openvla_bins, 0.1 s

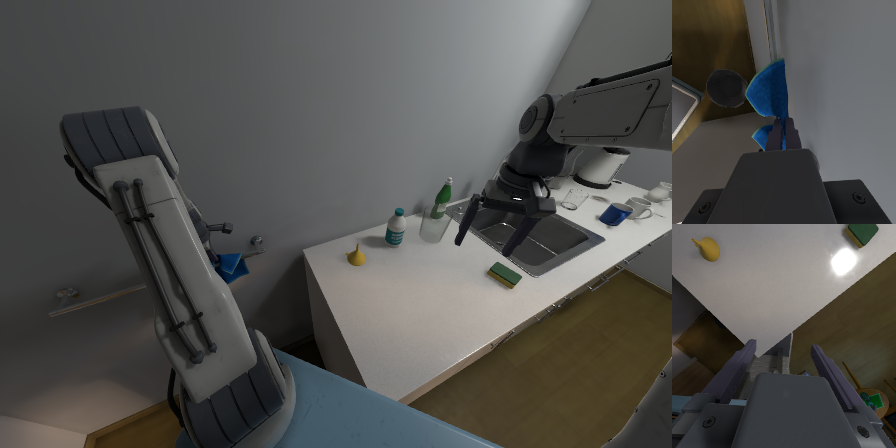R 308 43 470, 0 77 64, 94 22 -27, 80. L -407 108 747, -14 54 83, -39 -80 45, 4. Camera 729, 0 -77 -64

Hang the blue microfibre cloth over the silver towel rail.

128 128 128 128 128 128 255 130 138 131 122 130 126 17
